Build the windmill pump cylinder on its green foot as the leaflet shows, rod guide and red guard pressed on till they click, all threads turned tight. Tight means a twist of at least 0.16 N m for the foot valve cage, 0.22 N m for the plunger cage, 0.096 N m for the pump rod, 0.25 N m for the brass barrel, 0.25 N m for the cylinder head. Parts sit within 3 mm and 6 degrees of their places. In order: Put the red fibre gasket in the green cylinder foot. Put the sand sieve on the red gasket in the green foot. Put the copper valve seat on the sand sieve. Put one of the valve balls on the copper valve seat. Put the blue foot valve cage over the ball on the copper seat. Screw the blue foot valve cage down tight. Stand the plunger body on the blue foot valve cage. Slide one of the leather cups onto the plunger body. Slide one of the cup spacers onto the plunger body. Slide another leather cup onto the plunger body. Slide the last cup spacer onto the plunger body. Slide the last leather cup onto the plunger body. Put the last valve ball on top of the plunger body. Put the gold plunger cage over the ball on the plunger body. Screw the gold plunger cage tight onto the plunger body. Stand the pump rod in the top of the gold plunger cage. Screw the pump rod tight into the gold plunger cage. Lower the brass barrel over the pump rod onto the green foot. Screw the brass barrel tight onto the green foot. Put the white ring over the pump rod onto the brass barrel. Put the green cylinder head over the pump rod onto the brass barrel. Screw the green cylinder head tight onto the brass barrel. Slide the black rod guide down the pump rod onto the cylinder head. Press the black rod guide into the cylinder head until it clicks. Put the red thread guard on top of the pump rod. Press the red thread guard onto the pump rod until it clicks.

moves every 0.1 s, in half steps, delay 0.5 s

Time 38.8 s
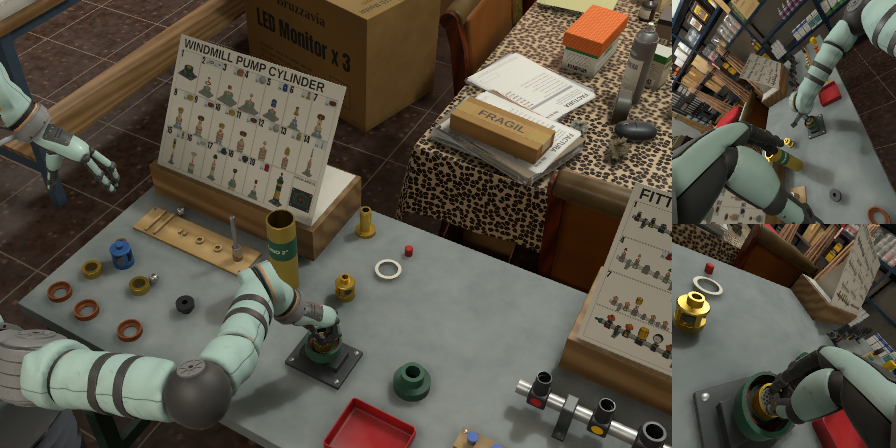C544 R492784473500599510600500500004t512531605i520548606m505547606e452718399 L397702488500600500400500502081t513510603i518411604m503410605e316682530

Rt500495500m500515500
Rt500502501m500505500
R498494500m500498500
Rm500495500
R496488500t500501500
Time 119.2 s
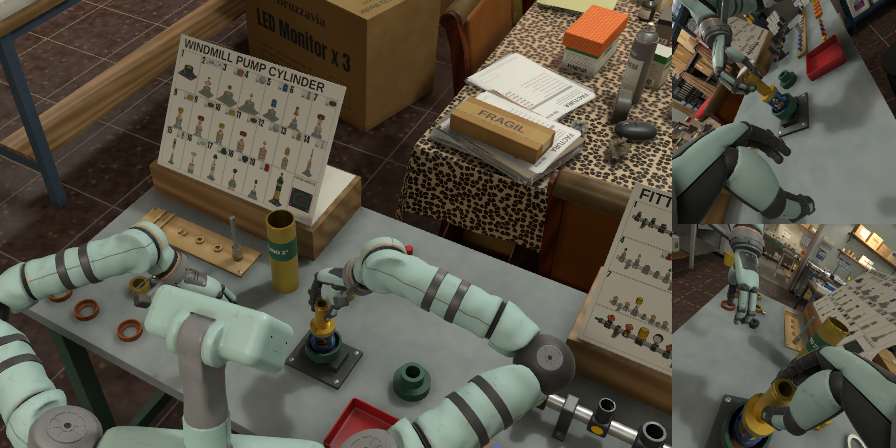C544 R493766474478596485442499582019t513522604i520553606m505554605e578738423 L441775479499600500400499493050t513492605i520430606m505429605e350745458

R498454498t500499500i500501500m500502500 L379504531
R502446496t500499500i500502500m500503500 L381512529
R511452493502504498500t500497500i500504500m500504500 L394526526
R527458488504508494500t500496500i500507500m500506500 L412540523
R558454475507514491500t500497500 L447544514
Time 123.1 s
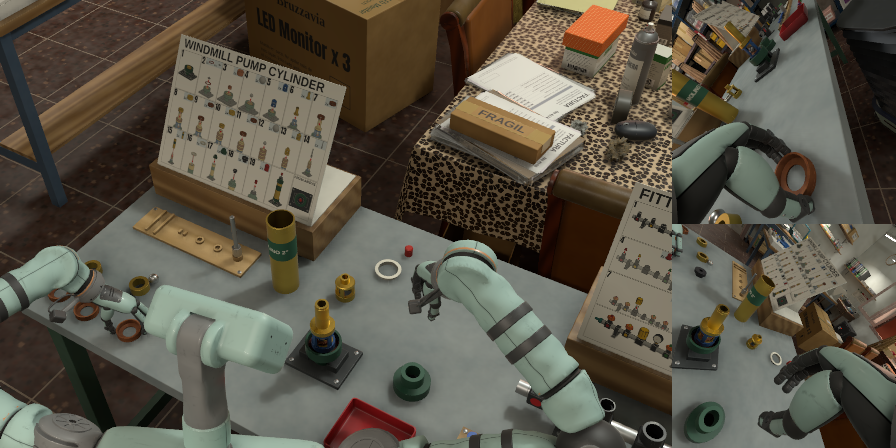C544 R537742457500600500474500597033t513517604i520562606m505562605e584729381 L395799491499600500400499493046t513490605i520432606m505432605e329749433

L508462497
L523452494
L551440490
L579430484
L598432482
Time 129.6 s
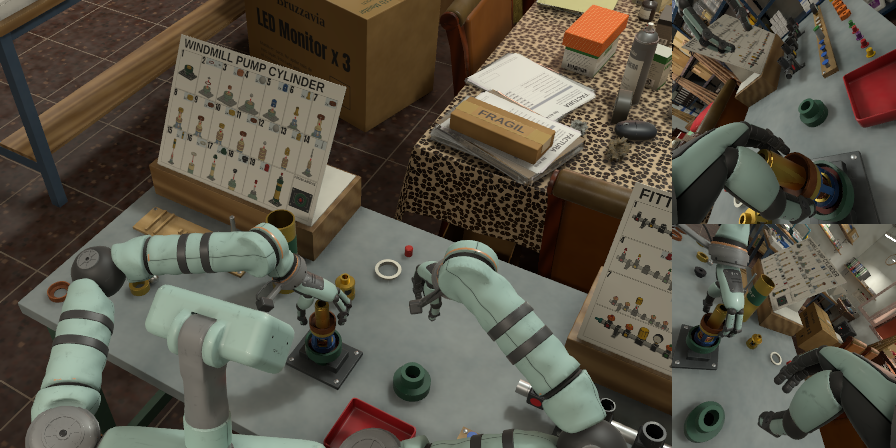C544 R537742457500600500474500597033t513517604i520562606m505562605e584729381 L493771474500600500400500493057t513495604i519426605m505426606e397739474

L496434498500498500500
L492438499500494500500
L479452506500486500500
L463468515500478500500
L436484527500466500500
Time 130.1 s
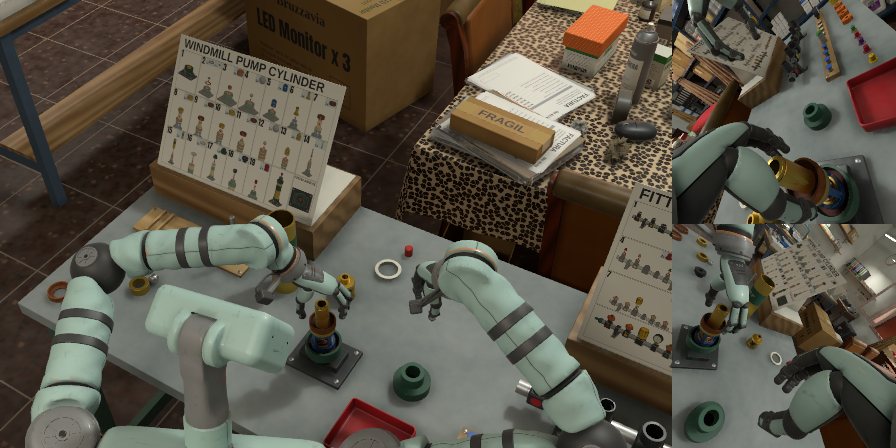C544 R537742457500600500474500597033t513517604i520562606m505562605e584729381 L493765474500600500400500493058t513496604i520426605m505425606e398736473

L406498541500450500500
L390510549500440500500
L386516551500438500500
L386522551500438502500
L388526551500438502500
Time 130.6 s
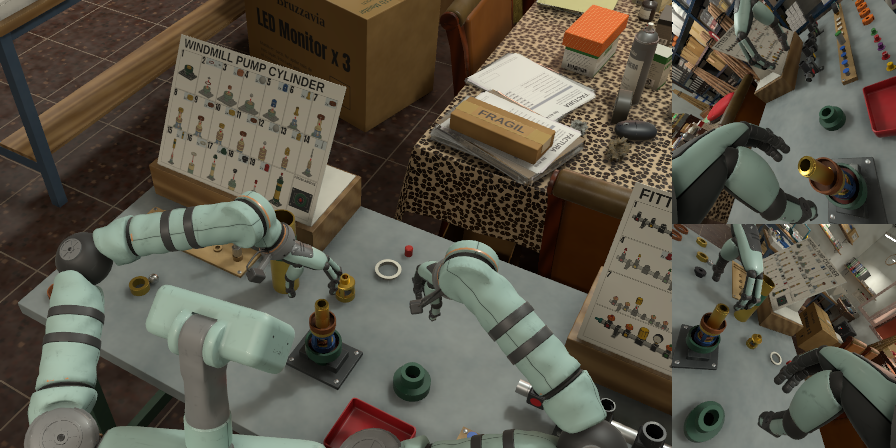C544 R538742457500600500474500597033t513517604i520562606m505562605e584729381 L487753477500600500402500479058t513496604i520426605m505425606e395727470

L390528551500438502500
L390530549500438502500
L390534549502438502500
L390536551502438502500
L390538549500438502500
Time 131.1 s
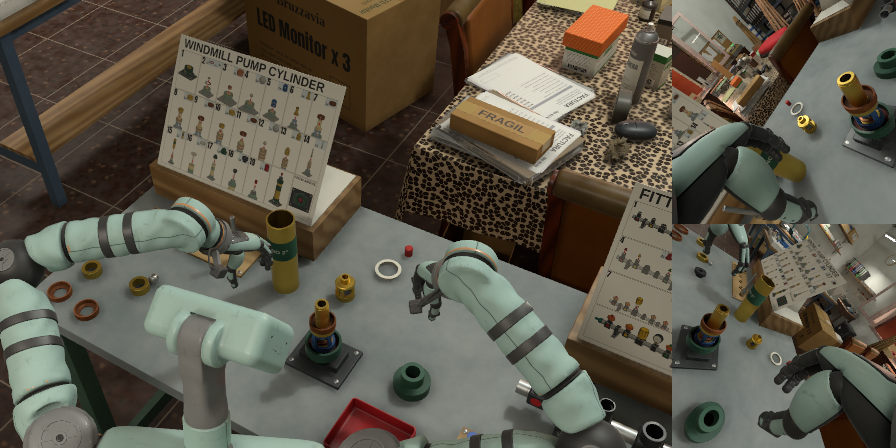C544 R537742457500600500474500597033t513517604i520562606m505562605e584729381 L460757490500600500425500434058t513496604i520426605m505425606e369724463

L392538550500438502500
L392542550500438502500
L394546550500438502500
L406546543502444502500
L427542532502454502500
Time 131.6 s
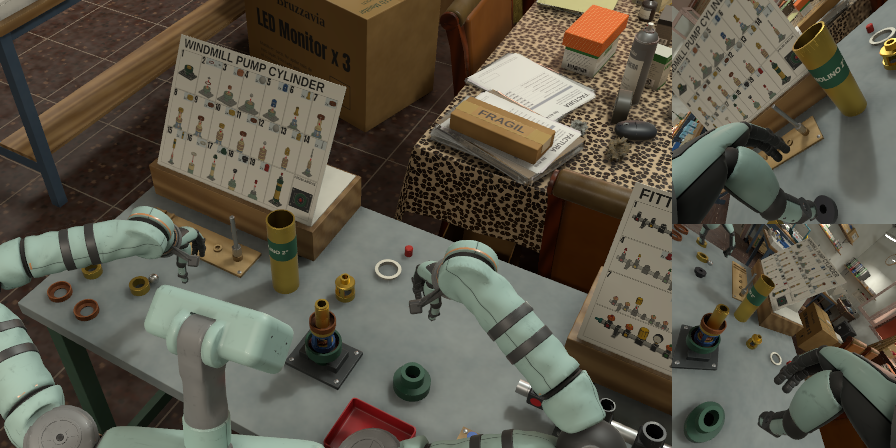C544 R537742457500600500474500597033t513517604i520562606m505562605e584729381 L427768506500600500481500402058t513496604i520426605m505425606e353725454

L454532520502468502500e507504509
L479522508e506502506
L494512502500496502500
hold
hold
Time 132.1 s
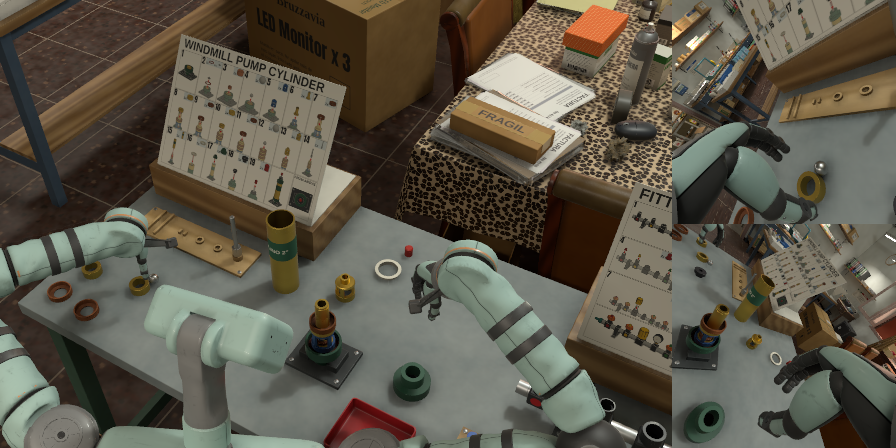C544 R537742457500600500474500597033t513517604i520562606m505562605e584729381 L399780519501600500537500407058t513496604i520426605m505425606e347730451

hold
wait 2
L502498496
hold
L500496498
hold
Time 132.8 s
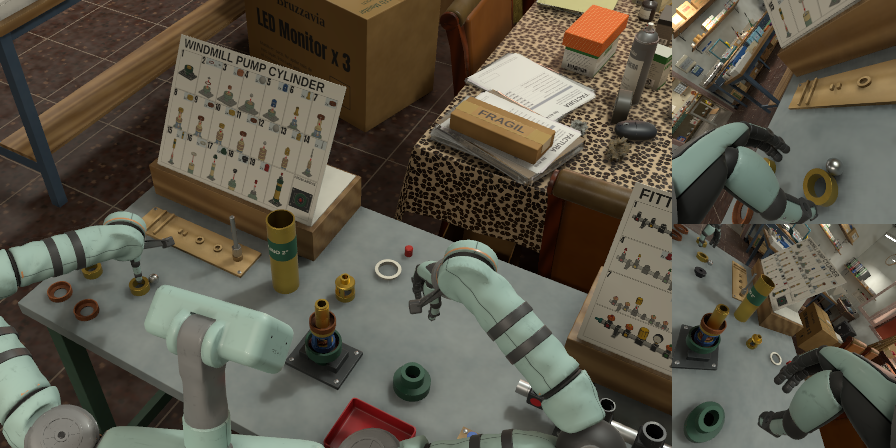C544 R537742457500600500474500597033t513517604i520562606m505562605e584729381 L395785521500600500546500411058t513496604i520426605m505425606e348731452

hold
L500522498t500499500
L498544498t500495500i499503500m500502499
L498546500t500498500i500502500m500502500
L498538500t500495500i500503500m500503499
L498526498t499501500i500499500m500501500
L498516496i500499500
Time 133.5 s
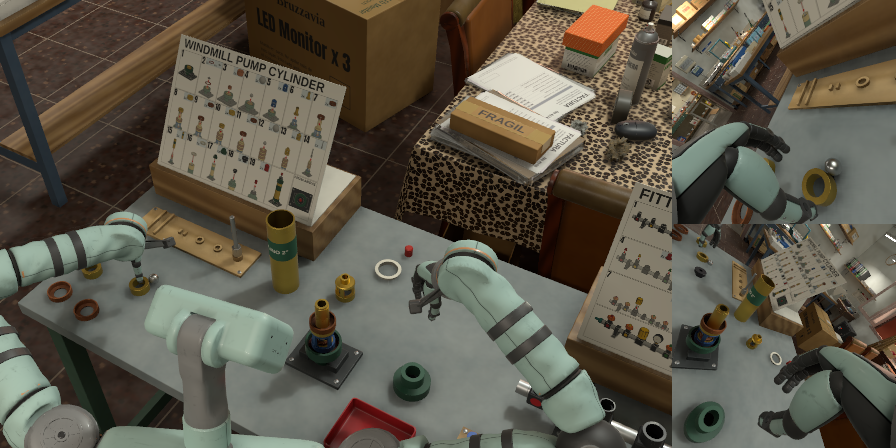C544 R537742457500600500474500597033t513517604i520562606m505562605e584729381 L395785521500600500546500411058t513496604i520426605m505425606e348731452

L500508498i500499500m500499500
Lt500501500
hold
hold
Lt500494500i500506500m500506500
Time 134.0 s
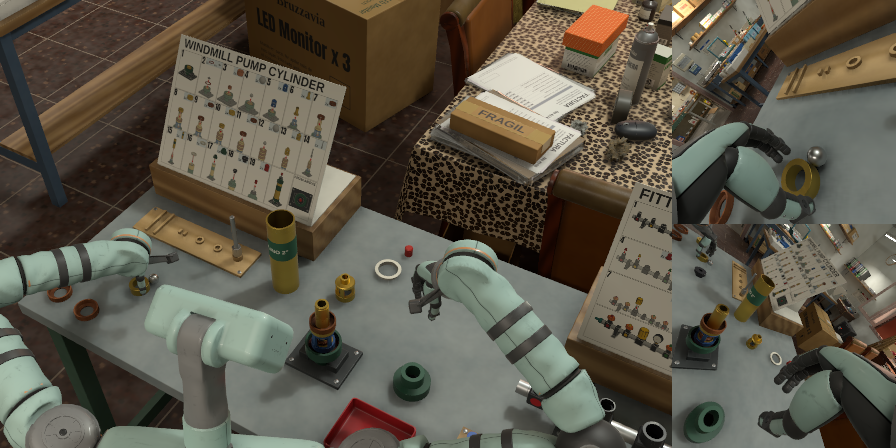C544 R537742457500600500474500597033t513517604i520562606m505562605e584729381 L395796521500600500546500411052t513492604i520428605m505428605e348735454

Lt500489500i500511500m500511500
Lt500488500i500512500m500512500
Lt500497500i500501500m500501500
Lt500496500i500499500m500499500
Lt501492498i499501499m500501499
L498492498
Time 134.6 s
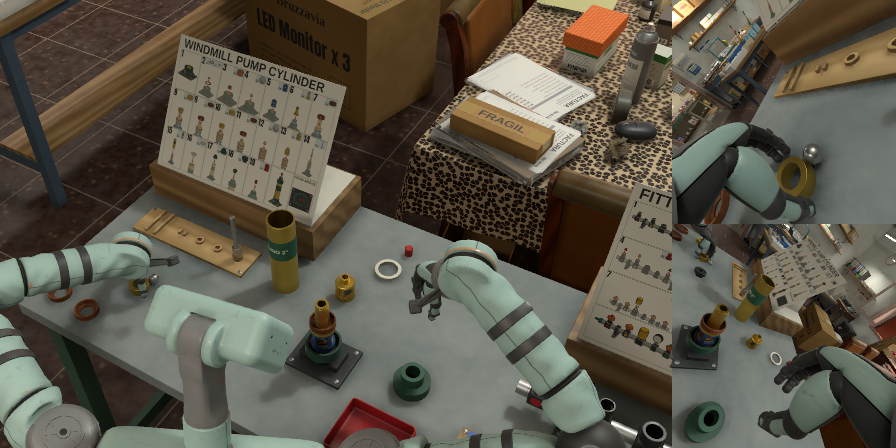C544 R537742457500600500474500597033t513517604i520562606m505562605e584729381 L395798521500600500546500411052t513493605i520428605m505428605e348736454

L498480498t501490498i499507499m500507499
L502472496t500491499
L506472494500504500500
L523466486500510500500t500491499i500505500m500504499
L550454474500518500500t500489498m500504499
L573446464500526500500
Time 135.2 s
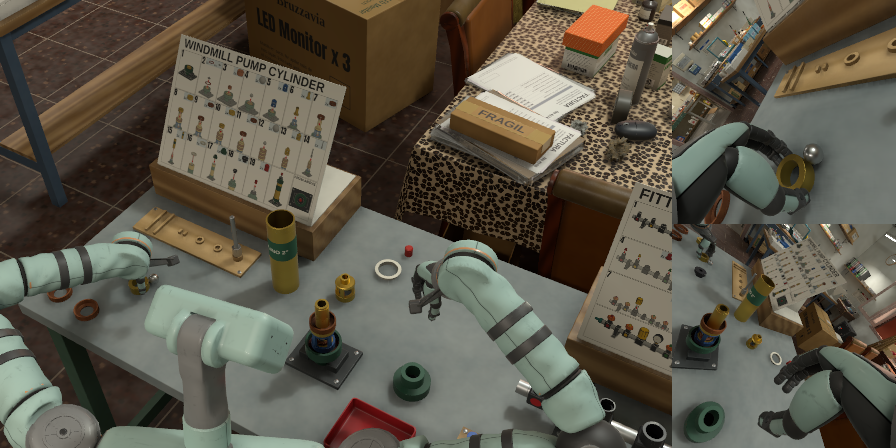C544 R537742457500600500474500597033t513517604i520562606m505562605e584729381 L395797521500600500546500411037t513484604i520435605m505435605e348736454

L590442455500532500500i500505499
L600442450500534500500
L604444448500534500500
L604446448500534498500e551464518
L604446448498534498500e555466518
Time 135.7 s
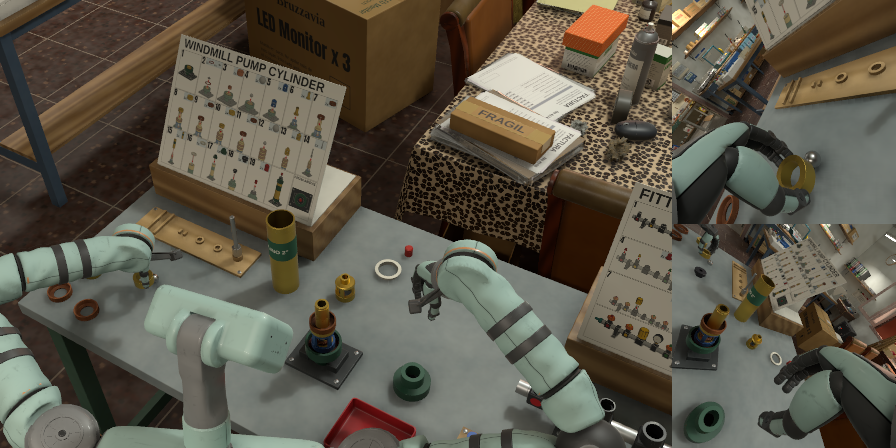C544 R537742457500600500474500597033t513517604i520562606m505562605e584729381 L401789518500600500539500408036t513484604i520436605m505436605e349732453

L605446446498534500500
L604450448500536500500
L606450448500536498500
L607452446498534498500
L607454446498534498500
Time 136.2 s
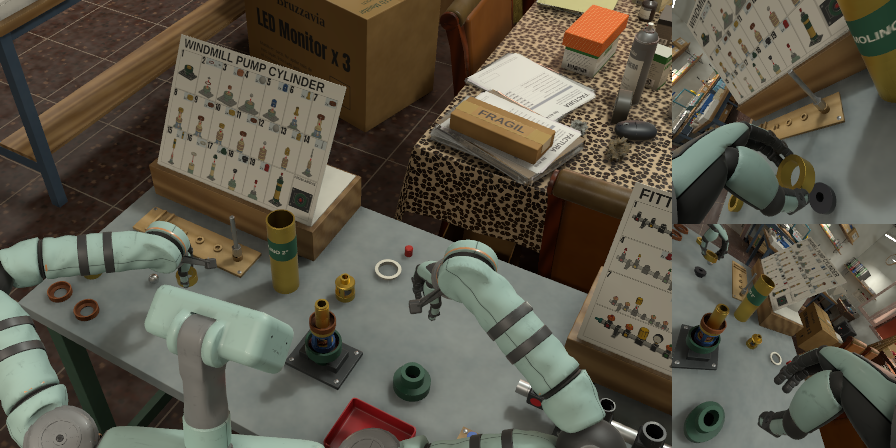C544 R537742457500600500474500597033t513517604i520562606m505562605e584729381 L428774505499600501508501400035t513484604i521436605m505436605e359724457

L607454446500534498500
L607458446500534498500
L607460446500536498500
L594468453500530498500
L571482464500522498500
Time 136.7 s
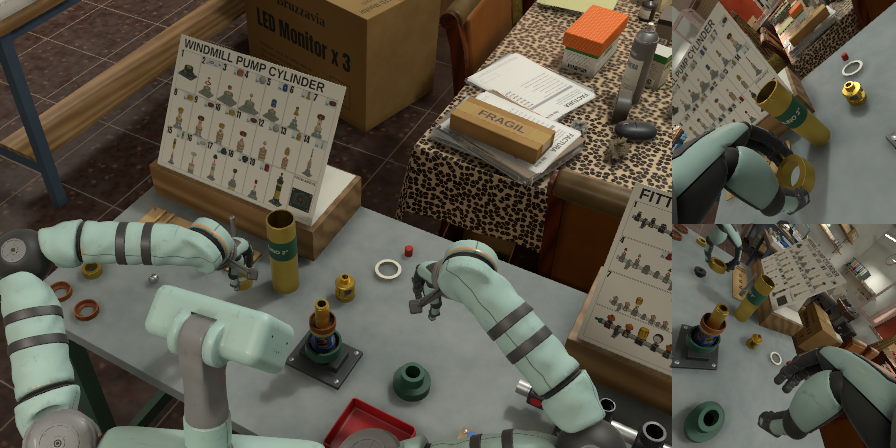C544 R537742457500600500474500597033t513517604i520562606m505562605e584730381 L455762492499600500478500402035t512484604i521436605m505436605e377716462

L542494477500516498500
L517500489
L502506496
L498516498500500498500
L498516498
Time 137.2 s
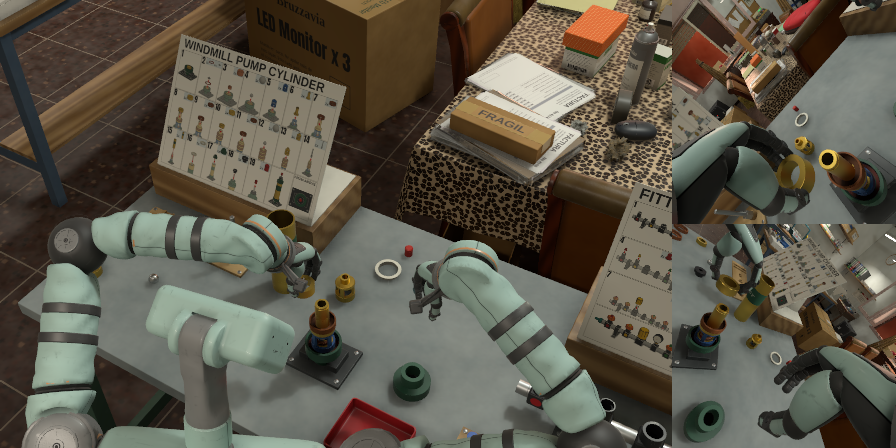C544 R538742457500600500474500597033t513517604i520562606m505562605e584730381 L487751477499600500446499416035t512484604i521436605m505436605e400711462

hold
hold
hold
hold
hold
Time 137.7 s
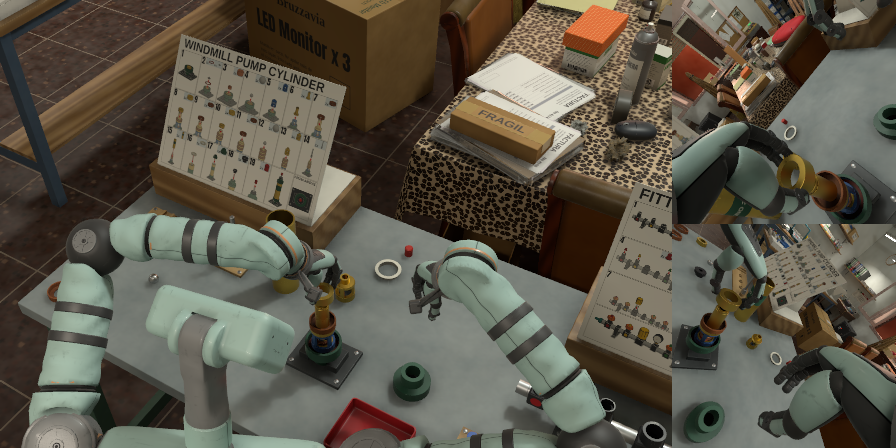C544 R537742457500600500474500597033t513517604i520562606m505562605e584730381 L493753474500600500441500420035t512484604i521436605m505436605e405713463

L496496500
hold
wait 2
L496498496
L496502494t502490498i499506499m500505498
L496504496
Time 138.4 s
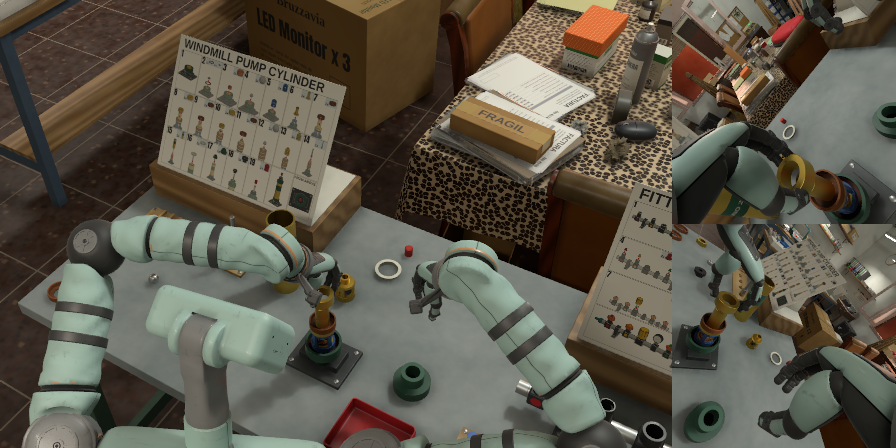C544 R537742457500600500474500597033t513517604i520562606m505562605e584730381 L493754474500600500441500420035t512484604i521436605m505436605e404714463

L498504498
L498506498
L498510498
L498518498
L496526498t500490498
L496532498
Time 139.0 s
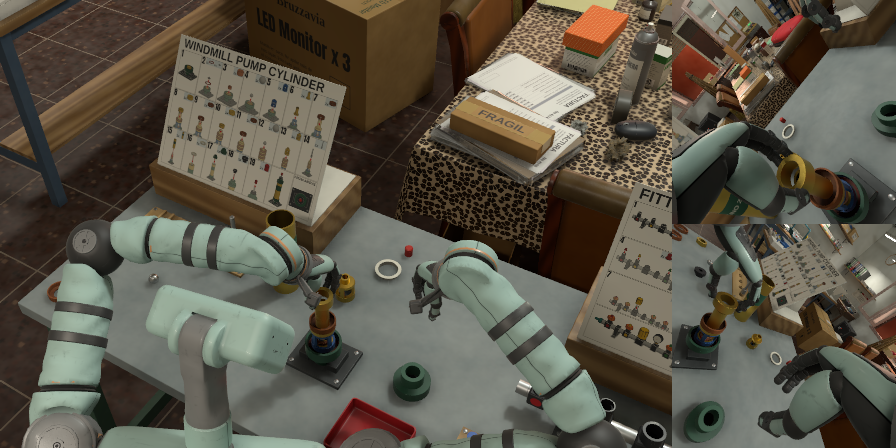C544 R537742457500600500474500597033t513517604i520562606m505562605e584730381 L493755473500600500441500420035t513484604i520436605m505437605e404714464

L498534498
L498528498
L498518498
L498512498
L498508498
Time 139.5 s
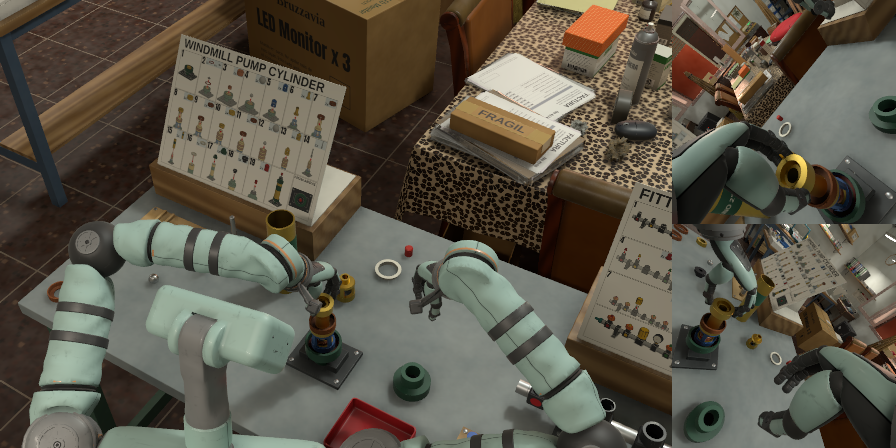C544 R537742457500600500474500597033t513517604i520562606m505562605e584730381 L493760473500600500441500420035t514484604i520436605m505437604e404716465

hold
L498498498
hold
hold
Lt500492499i499504500m500503500
